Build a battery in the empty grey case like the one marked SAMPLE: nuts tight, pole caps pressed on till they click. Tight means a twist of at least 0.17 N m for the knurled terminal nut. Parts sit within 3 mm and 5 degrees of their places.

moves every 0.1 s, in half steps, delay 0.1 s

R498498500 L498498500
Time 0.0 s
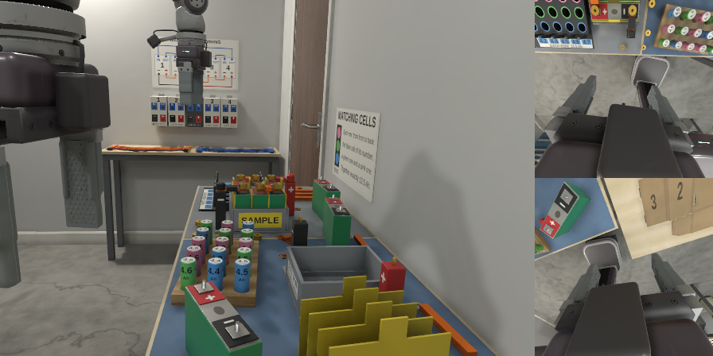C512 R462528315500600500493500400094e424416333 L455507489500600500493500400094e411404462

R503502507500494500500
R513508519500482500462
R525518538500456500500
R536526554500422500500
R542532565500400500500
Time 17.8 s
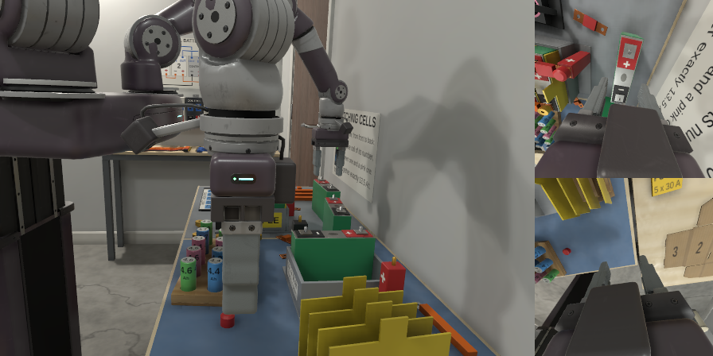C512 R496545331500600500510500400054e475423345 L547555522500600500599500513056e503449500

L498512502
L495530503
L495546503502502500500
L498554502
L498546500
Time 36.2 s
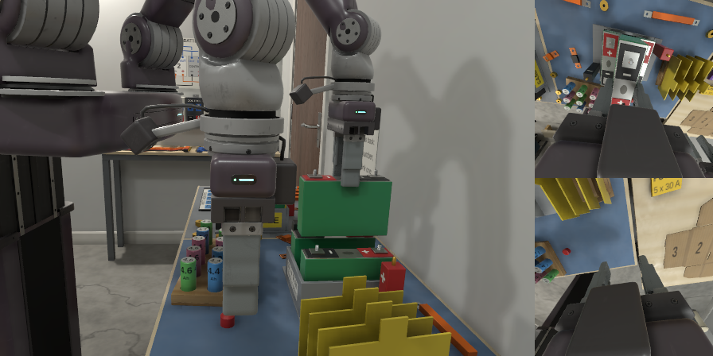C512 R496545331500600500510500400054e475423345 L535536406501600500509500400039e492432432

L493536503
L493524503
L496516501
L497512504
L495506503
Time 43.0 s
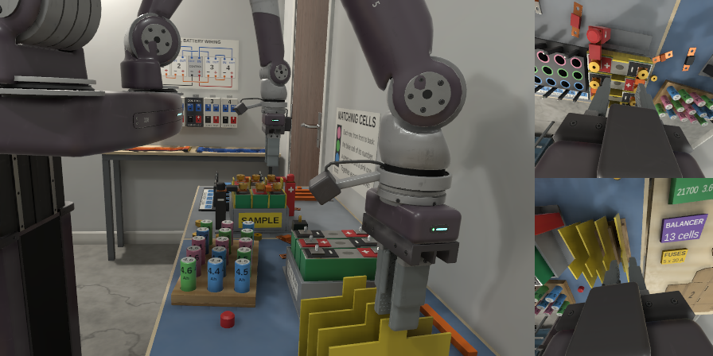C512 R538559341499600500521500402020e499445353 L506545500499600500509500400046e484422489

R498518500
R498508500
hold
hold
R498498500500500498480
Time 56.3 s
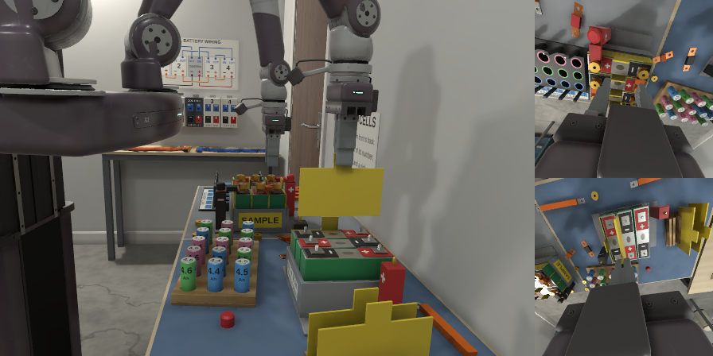C512 R535529411500600500510500400002e487425393 L506545500499600500509500400046e484422489

hold
R498498498500502500500
hold
R498498500500500500500
hold
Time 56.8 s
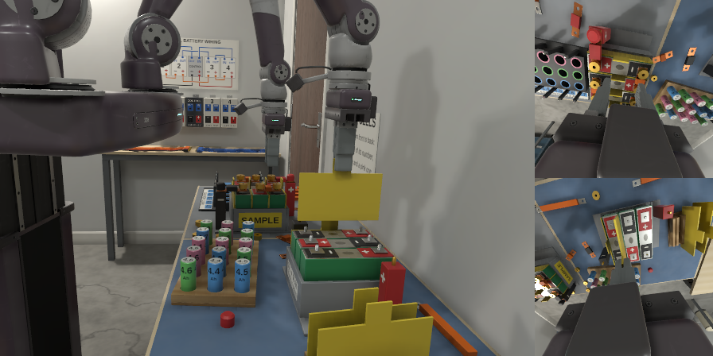C512 R535530411500600500509500400002e487426393 L506545500499600500509500400046e484422489

R498500498
R498510498
R498524498
R498534498
R496536497
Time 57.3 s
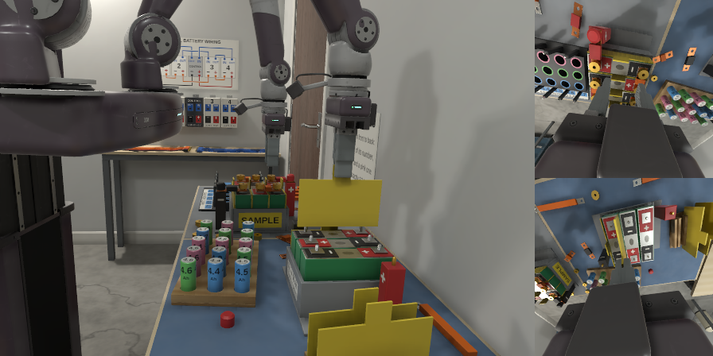C512 R535535411500600500509500400002e489429394 L506545500499600500509500400046e484422489

R496532497
R496522497
R496510499
hold
R498498498
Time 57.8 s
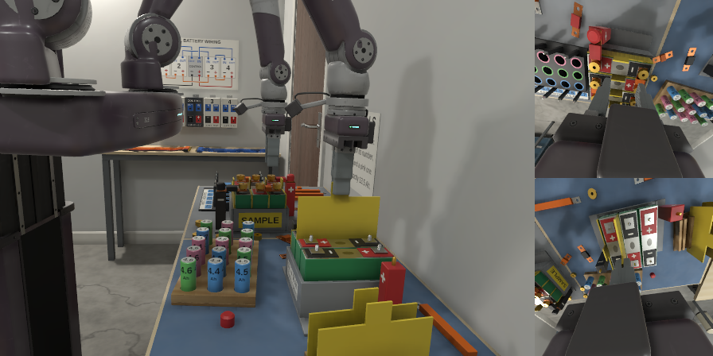C512 R535540411500600500509500400002e491432395 L506545500499600500509500400046e484422489

hold
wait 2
R498510500
R498526500
R498544498
R496558497
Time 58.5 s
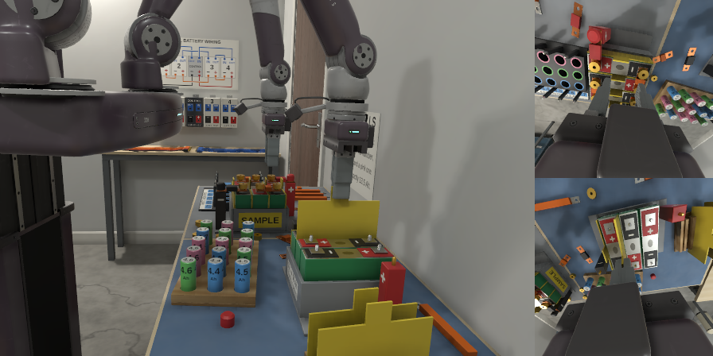C512 R535544411500600500509500400002e493436396 L506545500499600500509500400046e484422489

R496562497
R496556497
R496542497
R498524500
R498510500
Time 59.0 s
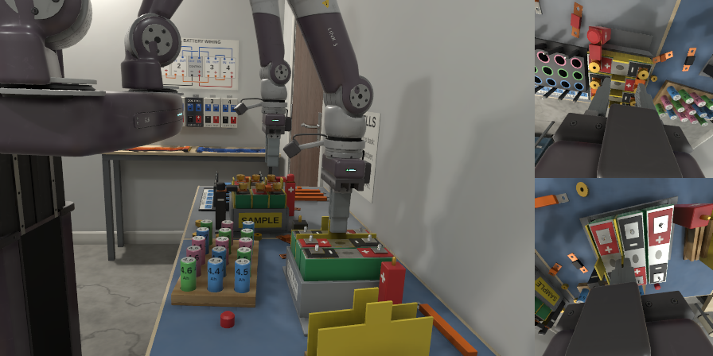C512 R535559411500600500509500400002e497446397 L506545500499600500509500400046e484422489

hold
hold
R496500497502500500513
hold
hold
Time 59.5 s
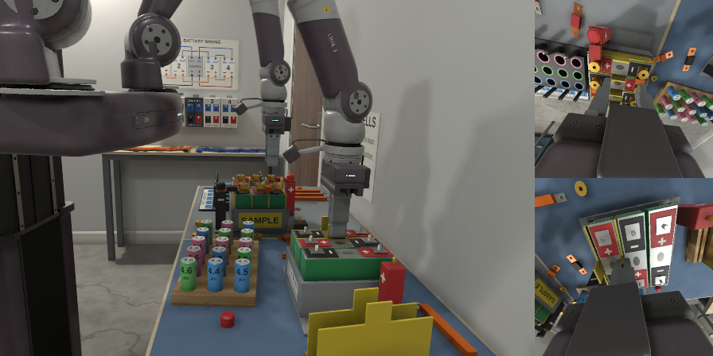C512 R535560411500600500509500400015e497446397 L506545500499600500509500400046e484423489

hold
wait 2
R498480498
R499462494500498500505
R498448477
R499444455500498500500
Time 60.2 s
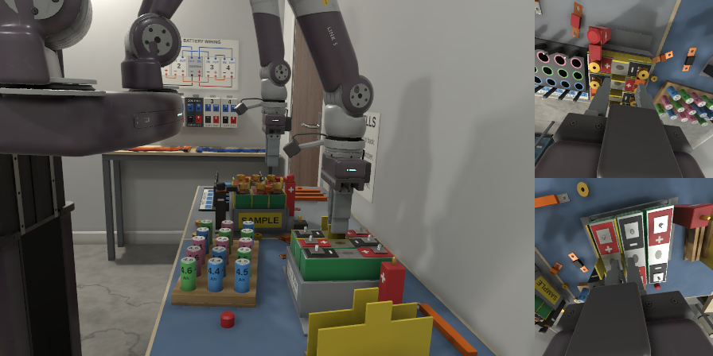C512 R535555410500600500510501401020e496440395 L506545500499600500509500400046e484422489

R499458424500496500500
R498478398498494500500
R499492384498492500500
R498496377500492500500
R497500375500492500500
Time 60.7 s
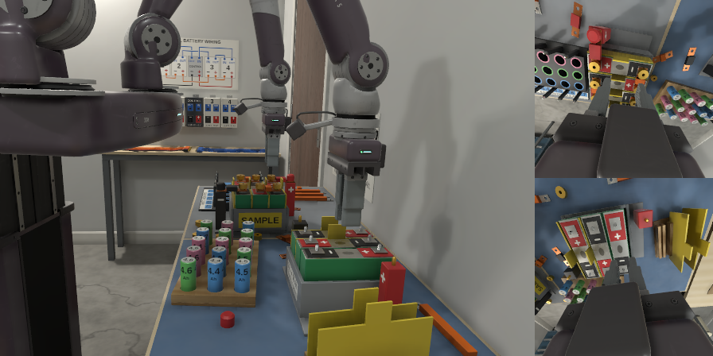C512 R535547386500600501515501401020e495433379 L506545500499600500509500400046e484423489

R498502377498494500500
R499508392498494500500
R499516412498494500500
R499522445
R497522475
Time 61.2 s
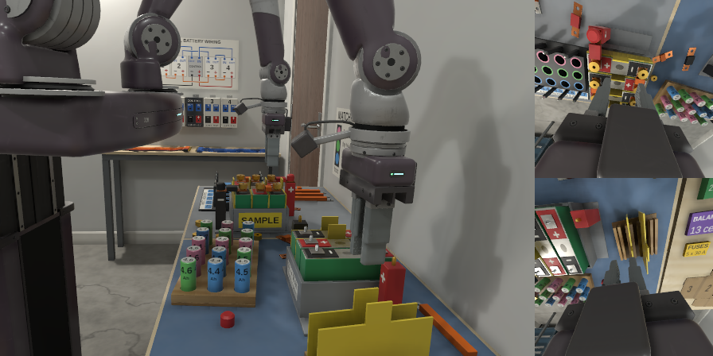C512 R534550359500600501521501402020e496436363 L506545500499600500509500400046e484422489

R498514491
hold
hold
hold
R498508500
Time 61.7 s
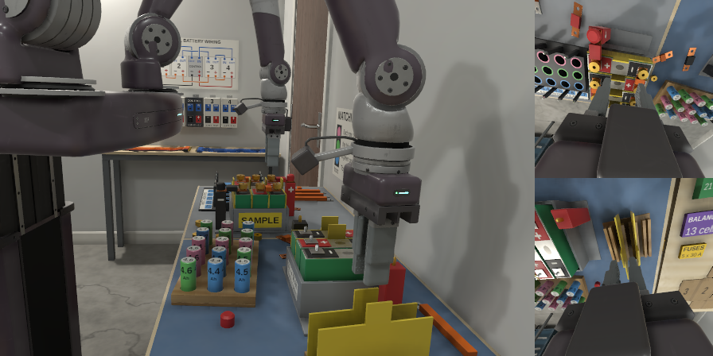C512 R534553357500600500521500402020e496437363 L506545500499600500509500400046e484422489

R498520500
R498532500
R498538500
R498530500
R498518500
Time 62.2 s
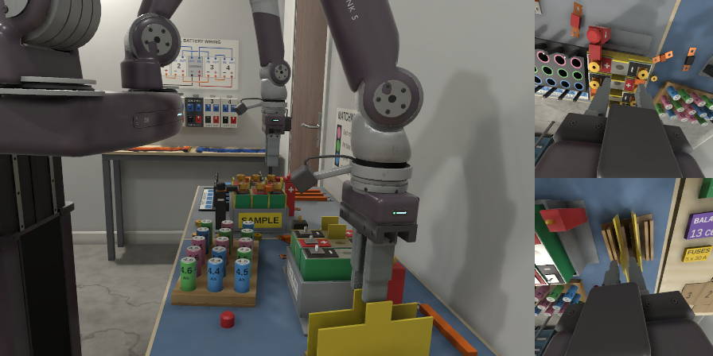C512 R534560357500600500521500402020e499444362 L506545500499600500509500400046e484422489

hold
R496502499
R498500500500500500480
hold
hold
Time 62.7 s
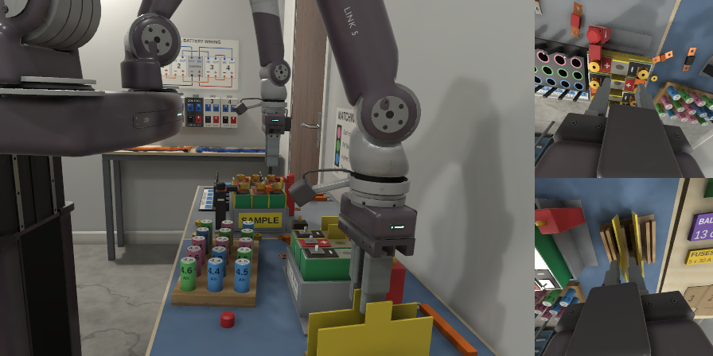C512 R534562357500600500521500402002e500445362 L506545500499600500509500400046e484422489

hold
hold
hold
R498482500
R498466500
R498454500
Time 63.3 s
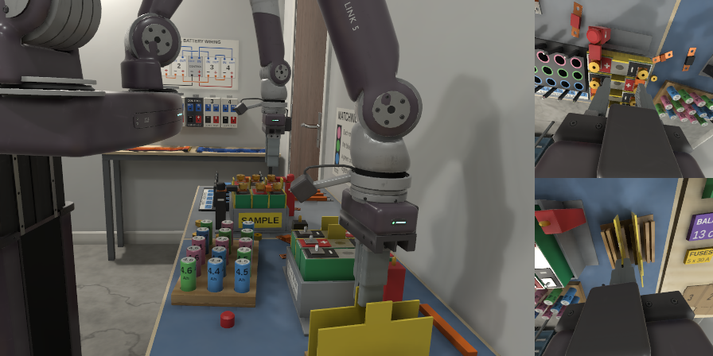C512 R534559357500600500521500402002e499442362 L506545500499600500509500400046e484422489

R498440500
R498418500
R500400500
R499396506
R499404514
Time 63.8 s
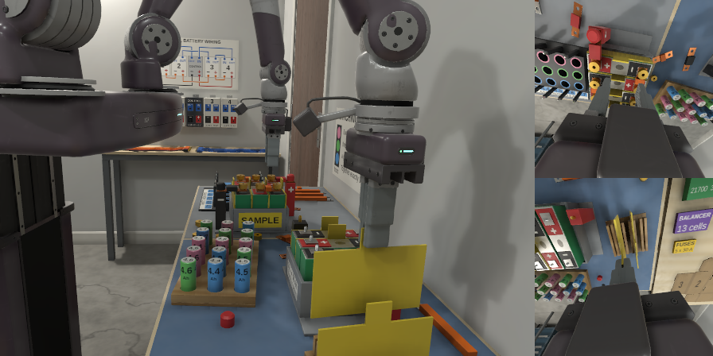C512 R534536357501600500521500402002e490426364 L506545500499600500509500400046e484422489

R501426537500502502500
R501450564500506500500
R502476590500508500500
R503490609502508500500
R501498615502508500500
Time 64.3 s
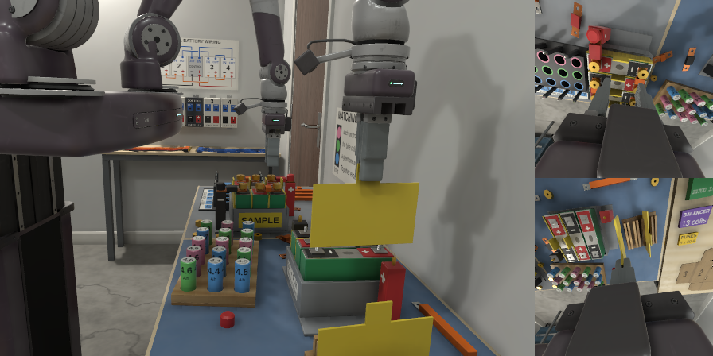C512 R535525376500600499516499401002e485420375 L506545500499600500509500400046e484423489

R501500615502508500500
R501510598502508500500
R501518578502506498500
R499524547502504498500
R498522520
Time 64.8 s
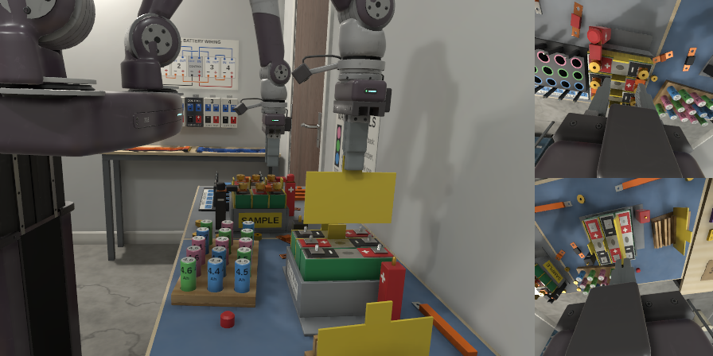C512 R536528400500600500510500401002e487424387 L506545500499600500509500400046e484422489

R499514504
R498504500
hold
hold
hold
R498510498
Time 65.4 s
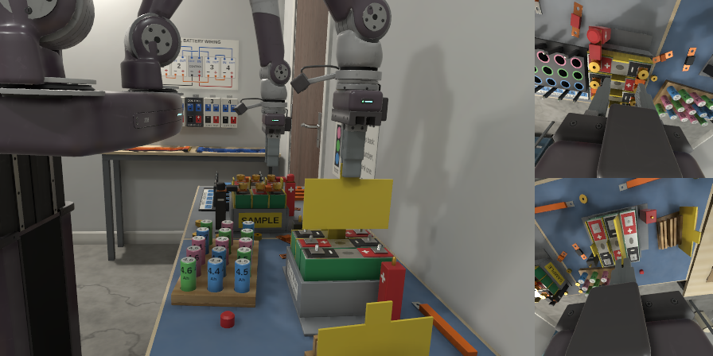C512 R536530401500600500510500400002e488425387 L506545500499600500509500400046e484422489

R499524496
R497534495
R496536497
R496532499
R496522499
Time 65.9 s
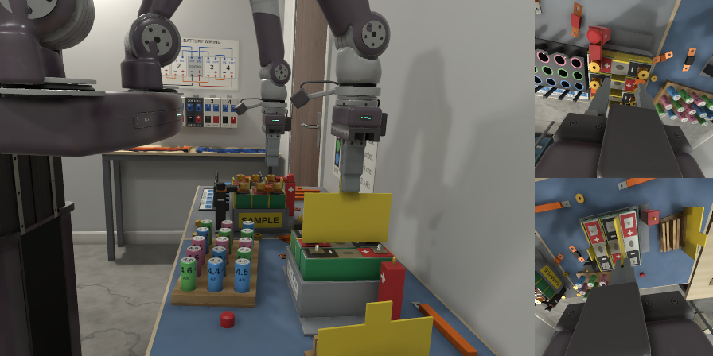C512 R536538400500600500510500400002e491430388 L506545500499600500509500400046e484422489

R496510497
hold
hold
hold
R498510500
